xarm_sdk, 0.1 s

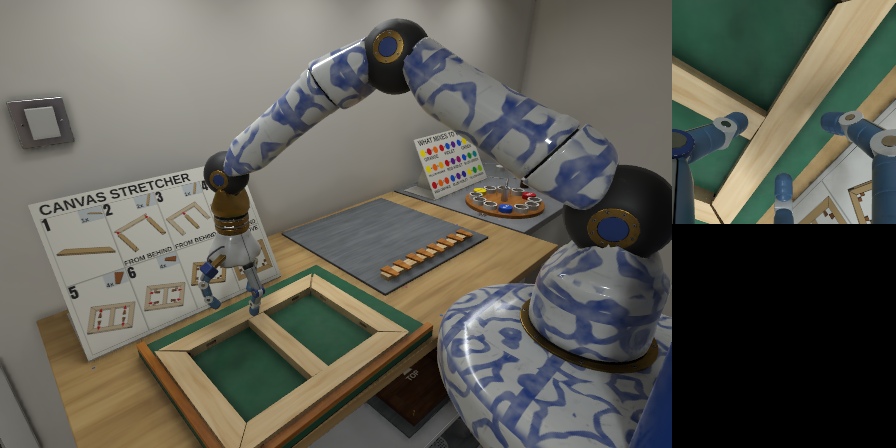R 566 250 872, 2 2 -100, 100 8 2, 72, tips 0 -44 147, 39 22 147, -38 22 147. Base. Camera -52 533 1325, 69 -59 -42, -66 -75 -2
arm.set_servo_cartesian([566.0, 249.8, 871.9, 178.6, -1.2, 94.4])
arm.set_gripper_position(433)
arm.move_thumb(0.0, -44.0, 146.7)
arm.move_index(38.6, 22.3, 146.7)
arm.move_middle(-38.4, 21.7, 146.5)
base.move(0.0, 0.0, 0.0)

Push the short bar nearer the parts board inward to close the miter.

arm.set_servo_cartesian([542.2, 209.0, 876.6, 178.6, -1.2, 100.4])
arm.set_gripper_position(431)
arm.move_thumb(0.0, -43.8, 146.7)
arm.move_index(38.5, 22.2, 146.8)
arm.move_middle(-38.2, 21.5, 146.5)
base.move(0.1, 0.0, 0.0)
